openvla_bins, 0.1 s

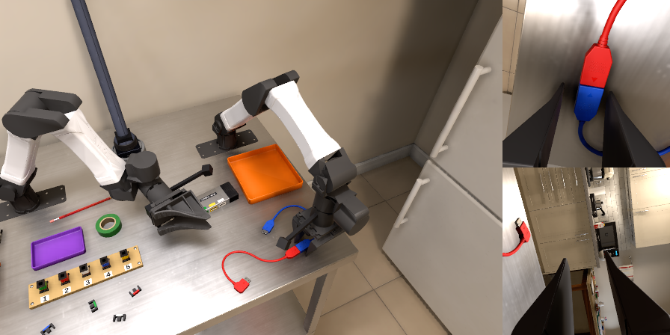R -103 121 804, 65 56 -52, 3 -70 -71, 36. L 127 197 876, -3 69 73, -55 -62 56, 42. Camera 1601, 0 -69 -72

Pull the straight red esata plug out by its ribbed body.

128 128 128 128 128 128 121 128 128 128 128 128 128 66
